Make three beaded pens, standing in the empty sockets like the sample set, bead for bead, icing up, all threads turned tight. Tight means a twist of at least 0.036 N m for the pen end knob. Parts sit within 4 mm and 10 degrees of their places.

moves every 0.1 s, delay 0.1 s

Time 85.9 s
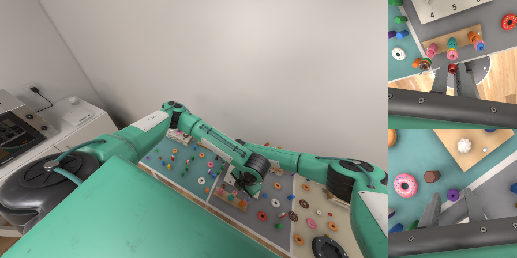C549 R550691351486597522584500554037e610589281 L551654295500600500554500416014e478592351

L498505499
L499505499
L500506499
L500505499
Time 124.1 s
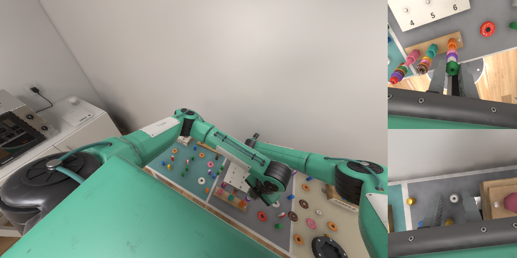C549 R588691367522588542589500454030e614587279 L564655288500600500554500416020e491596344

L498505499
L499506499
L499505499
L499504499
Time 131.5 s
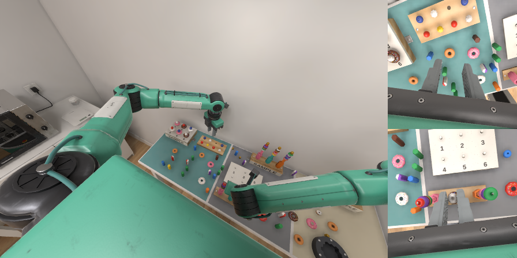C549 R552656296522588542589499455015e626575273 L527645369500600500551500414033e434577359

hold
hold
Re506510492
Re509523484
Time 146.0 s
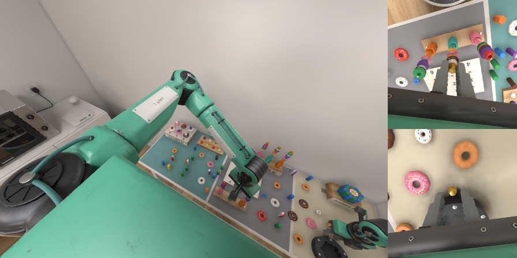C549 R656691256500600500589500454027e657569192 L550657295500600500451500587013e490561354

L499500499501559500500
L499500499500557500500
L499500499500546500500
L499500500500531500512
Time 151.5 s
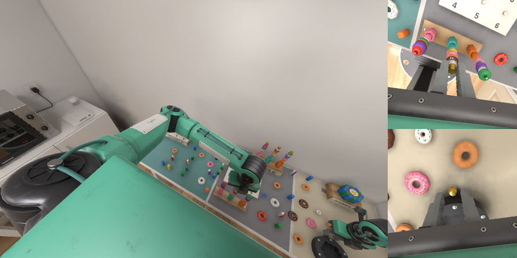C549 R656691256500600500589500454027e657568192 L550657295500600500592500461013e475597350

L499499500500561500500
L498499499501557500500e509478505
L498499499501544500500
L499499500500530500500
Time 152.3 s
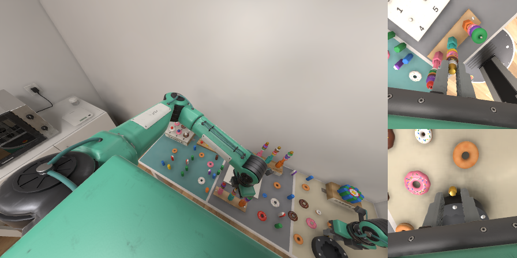C549 R656691256500600500589500454027e657568192 L550657295500600500501500400013e480583354

L498499500500535500500
L498499499500550500500e508481502
L499499499500559500500
L499499499501560500500
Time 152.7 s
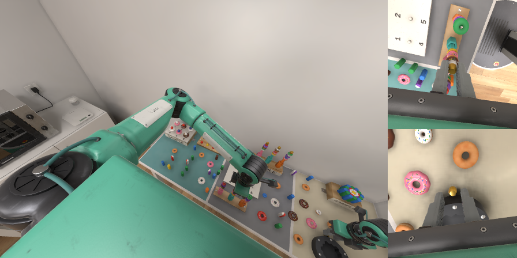C549 R656691256500600500589500454027e657568192 L550657295500600500446500416013e482578354

L499499500501560500500
L498499500500561500500e508480500
L498499500500560500500
L499499500500560500500
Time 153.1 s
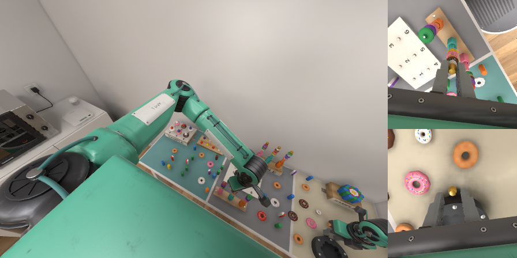C549 R656691256500600500589500454027e657569192 L550657295500600500401500486013e485571355

L499499499501561500500
L499498499501561500500
L499498499500560500500e508482498
L499499499500560500500
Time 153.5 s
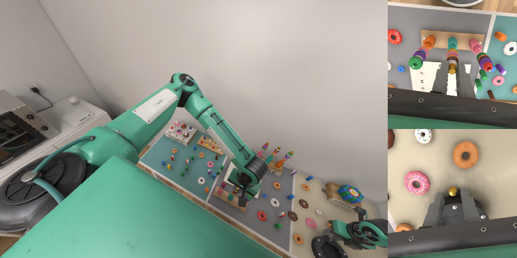C549 R656691256500600500589500454027e657569192 L550657295499600500432500573013e490562354

L499499499500560500500
L499499499500561500500
L499499500500561500500e506485497
L498499499500558500500
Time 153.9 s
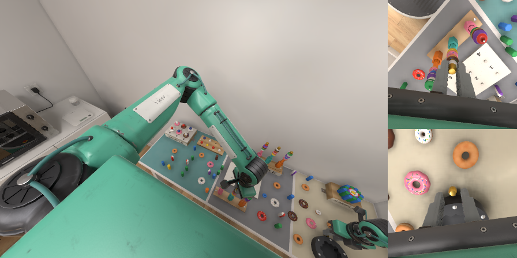C549 R656691256500600500589500454027e657569192 L550657295499600500502500600013e492558353

L498499499500545500500
L499499500500531500512
L499499500500517500500
hold
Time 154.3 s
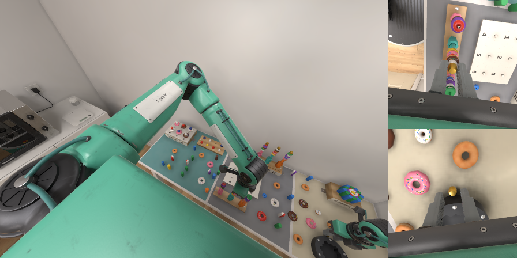C549 R656692256500600500589500454027e657569192 L550658295500600500556500583025e494554352

hold
L498499499500497500500
L498499499500488499500
L499499500500475499500
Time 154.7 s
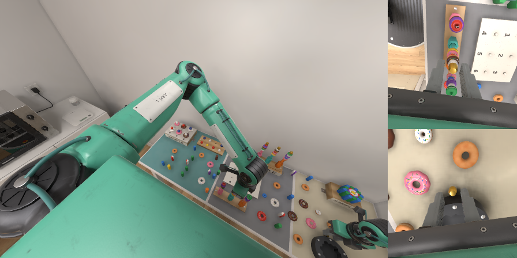C549 R656691256500600500589500454027e657569192 L550657295500600500556500583025e494553352

L499499500499459500500e496507502
L499500500499447500500
L498500500500441500500
L498499499500440500500
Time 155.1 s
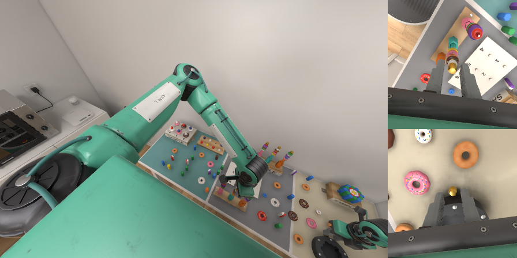C549 R656691256500600500589500454027e657568192 L550657295500600500497500600025e492556353

L499499499500440499500
L498500500500440499500e495514501
L499499500500439500500
L499499500500439500500
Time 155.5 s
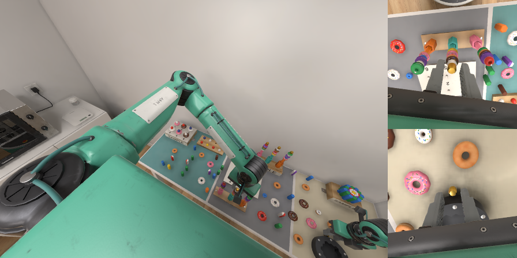C549 R656691256500600500589500454027e657569192 L550657295500600500422500563025e489562354

L499499500500440500500
L498500500500440500500
L498500500500440499500e492517501
L498499499500439499500
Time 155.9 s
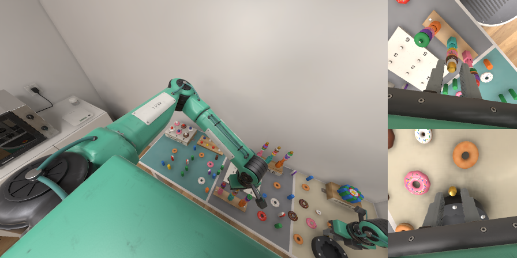C549 R656691256500600500589500454027e657568192 L550657295499600500402499482025e486569355

L499499499500439499500
L499499499499439500500e493518499
L499500500499440500500
L499499500500440500500
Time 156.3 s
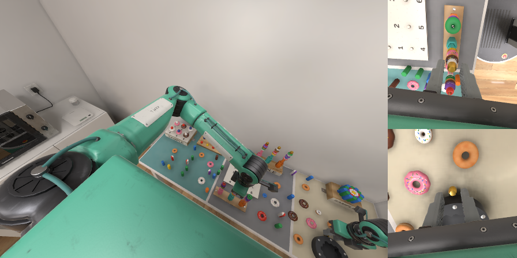C549 R656691256500600500589500454027e657568192 L550657295500600499450499413025e483577355

L498500500500440500500
L498499500500440499500e492519497
L498500500500440499500
L499499499500440499500
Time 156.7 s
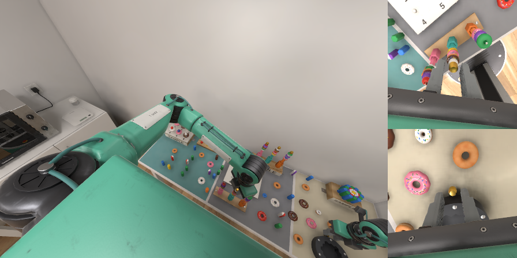C549 R656691256500600500589500454027e657568192 L550657295500600500533500406025e479585354

L499500500500439500500e493522494
L499499500500439500500
L498499500500440500500
L498500500500440499500e492524492
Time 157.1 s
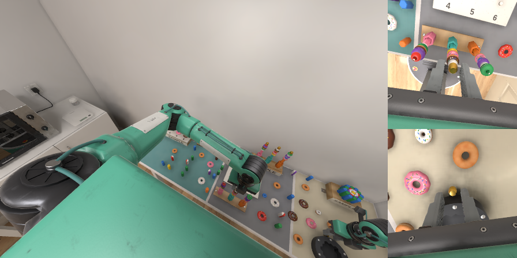C549 R656691256500600500589500454027e657569192 L550657295500600500593500464025e476594351

L498500500500440499500
L499499500500442499500e493523490
L499499499500454499500
L499499499500468499483
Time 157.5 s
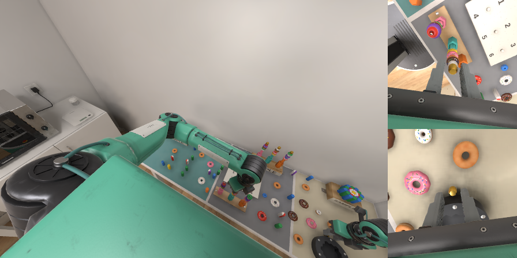C549 R656691256500600500589500454027e657568192 L550657295500600500586500550025e472606346

L498500499500484500500
hold
hold
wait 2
L499500500500512500500e503492504
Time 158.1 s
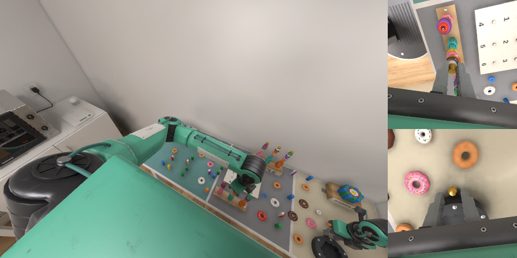C549 R656691256500600500589500454027e657569192 L550657295500600500578500562013e472608345

L499500500500526500500
L499500499500542500500
L499500499500553500500e507478510
L499500499500559500500
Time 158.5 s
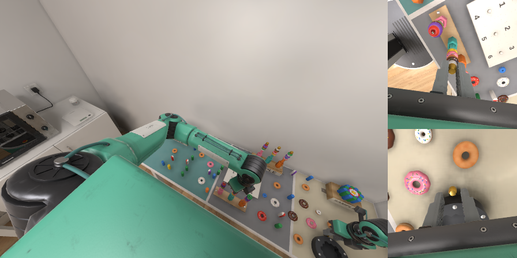C549 R656691256500600500589500454027e657569192 L550657295500600500595500533013e473604348

L499500500500557500500
L499500500500544500500e506482506
L498500499500530500500
L498500499500522500500
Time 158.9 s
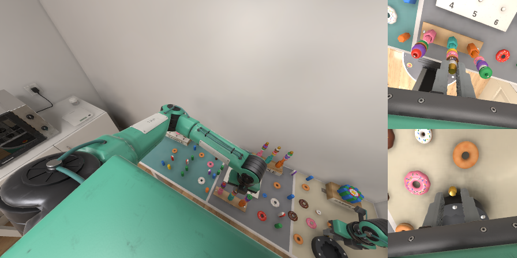C549 R656691256500600500589500454027e657569192 L550657295500600500591500458013e476595351

L498500499500520500500
L499500500500520500500
L499500500500522500500
L499500500500535500500e506485504
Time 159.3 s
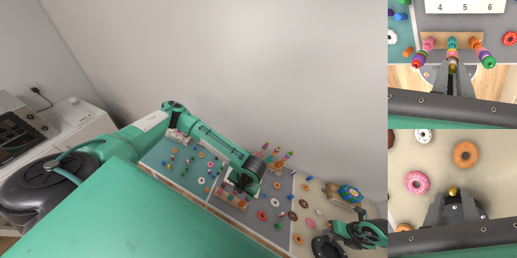C549 R656691256500600500589500454027e657569192 L550657295500600500574500433013e477591352

L499500499500550500500
L498500499500558500500
L498500499501560500500
L499500499501561500500e511478502
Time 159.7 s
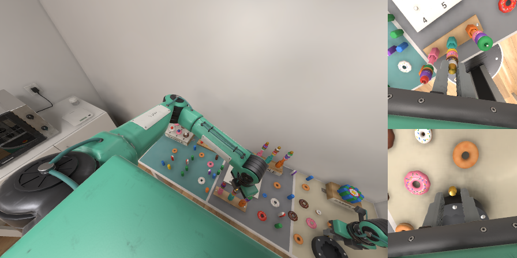C549 R656691256500600500589500454027e657568192 L550657295500600500519500402013e479584354

L499500500501561500500
L499500500500560501500
L498500500500558501500
L499500500500545500500e507486500
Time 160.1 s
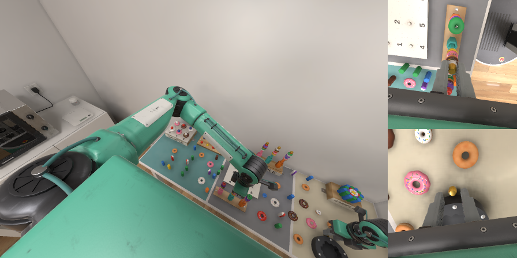C549 R656691256500600500589500454027e657569192 L550657295500600500438500422013e483576355

L498499499500530500500
L499499499500521500500
L499500500500520500500
L499500500500520500500
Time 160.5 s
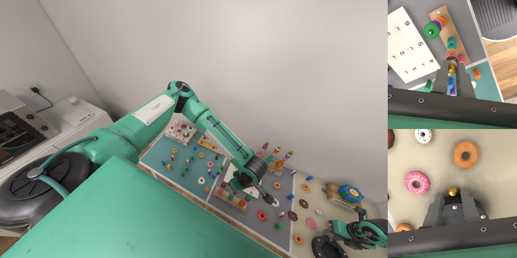C549 R656691256500600500589500454027e657568192 L550657295499600500408499461013e485571355

L498499500500522499500
L498499499500536499500e507488498
L499500499501550500500
L499499499501558500500
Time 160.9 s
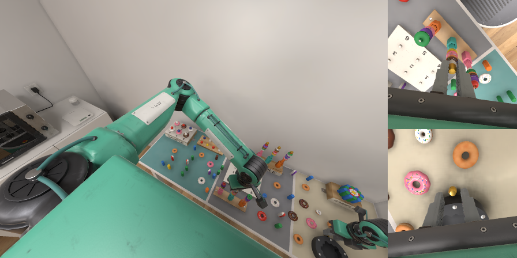C549 R656691256500600500589500454027e657568192 L550657295500600500400500498013e486568355

L499499499500558500500
L499499500500545500500
L499499500500530500500
L499499499500522500500
